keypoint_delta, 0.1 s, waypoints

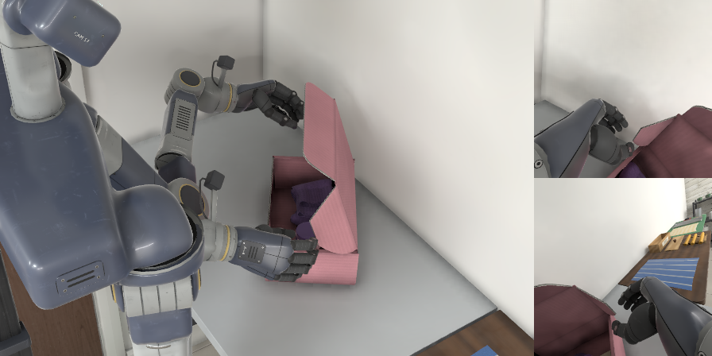R 65 1014 1052, 56 49 67, 79 -7 -61, 28, tips 15 25 124, 21 69 125, 4 68 125, -12 69 121, -27 71 109. L 67 1019 1416, 81 46 -37, -43 3 -90, 28, tips 15 -25 125, 21 -68 126, 4 -68 125, -12 -69 122, -28 -71 109. Base. Camera 1183, 1 64 77, 100 -1 0

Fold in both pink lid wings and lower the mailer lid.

R519493517503501497496501503t500500500i500500500m500501500r500500500l500501500 L522492488503500504499500496t500499499i500500500m500500500r500500500l500500500 B500500500
